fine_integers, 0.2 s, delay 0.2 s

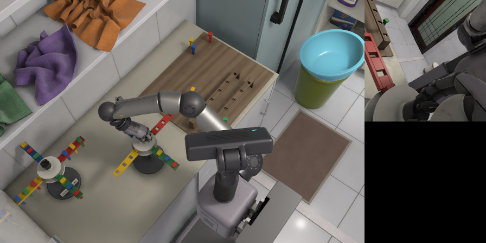R 447 -23 1008, 1 0 -100, -92 -38 -1, 23, tips 12 21 104, 20 57 105, 5 56 105, -9 36 47. Base. Camera -102 329 2282, 32 -35 -88, -78 -63 -4
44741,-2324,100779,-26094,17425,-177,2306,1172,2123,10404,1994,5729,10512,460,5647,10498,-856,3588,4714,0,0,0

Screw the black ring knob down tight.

44759,-2360,100719,-11966,29072,-27,832,1559,4032,9814,1876,4924,10295,461,4730,10172,-852,3516,4735,-2,-5,0
